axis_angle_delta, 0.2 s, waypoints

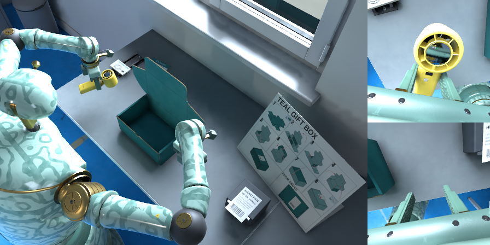R 466 -318 182, -1 -1 -100, 1 -100 1, 60. L 492 270 121, -1 0 -100, -42 -91 0, 43. Base. Camera 58 -707 1261, 40 41 -82, 71 -70 0

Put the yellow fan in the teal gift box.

right position: 0.0 0.0 0.0; rotation: 0.99 -0.12 0.07 0.1
left position: 0.1 -6.2 1.7; rotation: -0.05 0.00 -1.00 14.5; gripper: 3.3
base: 0.0 0.0 0.0
